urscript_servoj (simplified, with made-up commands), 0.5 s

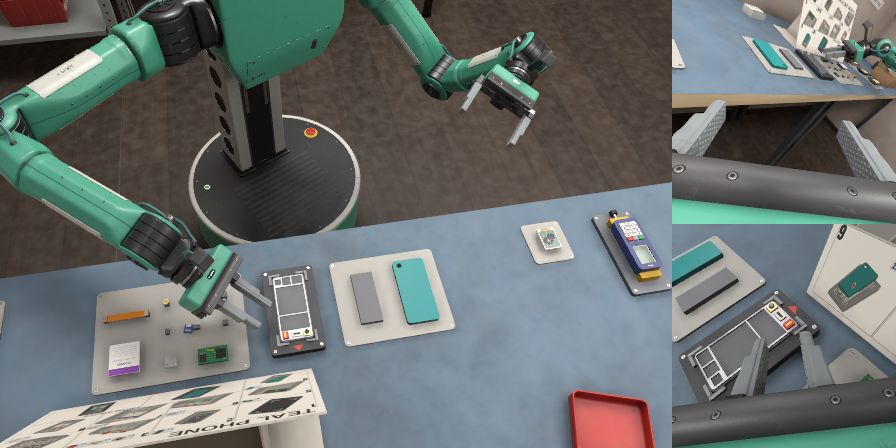R joints 100 77 -101 99 -74 33 -17, 680 -425 879, 71 43 -56, 52 -85 0, 31. L joints 32 22 0 108 -92 79 -15, 615 175 914, 36 -92 -19, -85 -40 34, 110. Torso joints 432. Base. Camera 1087 -582 1755, -45 35 -82, 60 80 2
right: servoj([1.7428, 1.3408, -1.7597, 1.7326, -1.2956, 0.5847, -0.2993])
right: rq_move(183)
left: servoj([0.5584, 0.3917, 0.0030, 1.8904, -1.6073, 1.3711, -0.2663])
left: rq_move(0)
set_torso([0.432])
set_base([0.000, 0.000, 0.0000])

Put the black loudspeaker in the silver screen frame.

right: servoj([1.7874, 1.4227, -1.7916, 1.9807, -2.0733, 0.6831, 0.6479])
set_base([0.000, 0.000, 0.0003])
